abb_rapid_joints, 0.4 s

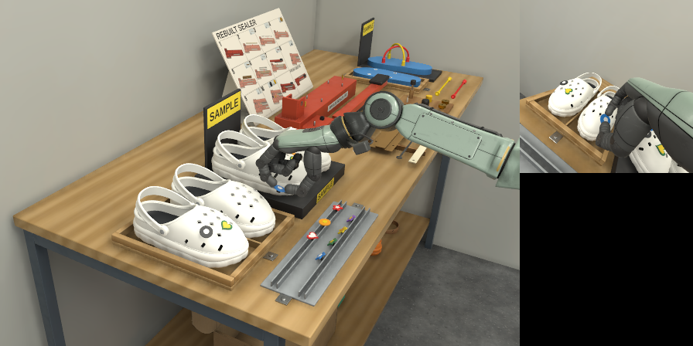R joints -5 2 98 27 -50 -19, 627 151 83, 23 28 -93, 90 30 31, 7, tips 22 36 129, 24 71 131, 8 53 82, -13 50 72. Torso joints 771. Base. Camera 77 963 644, 52 -71 -47, -80 -60 2
MoveAbsJ [-4.8,1.7,98.1,26.5,-49.5,-19.4], vmax, fine, tool0;
g_MoveTo 6.9;
Set_thumb [22.5,35.9,128.6];
Set_index [24.0,71.1,130.9];
Set_middle [8.1,52.5,81.9];
Set_ring [-13.2,49.5,72.4];
Set_torso [771.5];
Set_base [0.0,0.0,0.0];

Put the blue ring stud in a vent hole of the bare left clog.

MoveAbsJ [3.3,8.7,82.2,53.1,-46.5,-46.5], vmax, fine, tool0;
g_MoveTo 3.0;
Set_thumb [22.5,37.9,127.6];
Set_index [25.0,67.1,128.9];
Set_middle [8.1,52.5,80.6];
Set_ring [-13.2,50.5,71.4];
